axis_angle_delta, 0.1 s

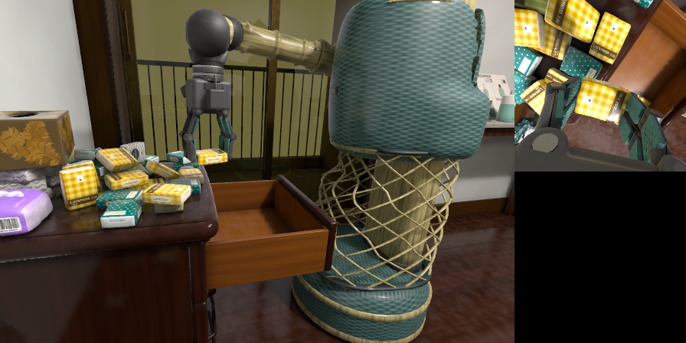R 617 361 745, 2 1 -100, -91 -42 -3, 68. Base. Camera 581 924 872, -12 -95 -29, -99 12 3

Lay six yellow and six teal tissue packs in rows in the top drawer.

position: -4.7 -1.7 -1.7; rotation: -0.07 0.20 -0.98 4.6; gripper: 6.7
base: 0.0 0.0 0.0
